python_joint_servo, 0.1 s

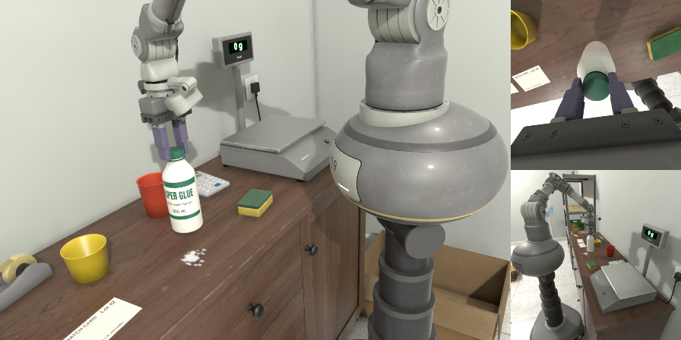R joints -25 57 -55 107 62 52 168, 491 -118 237, 0 0 -100, -77 -64 0, 38. Torso joints 293. Camera 431 718 525, -12 -91 -39, -98 17 -9
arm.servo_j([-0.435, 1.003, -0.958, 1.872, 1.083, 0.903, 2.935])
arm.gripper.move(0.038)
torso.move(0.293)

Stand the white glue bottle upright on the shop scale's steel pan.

arm.servo_j([-0.456, 0.873, -1.066, 1.897, 0.943, 0.985, 2.881])
arm.gripper.move(0.028)
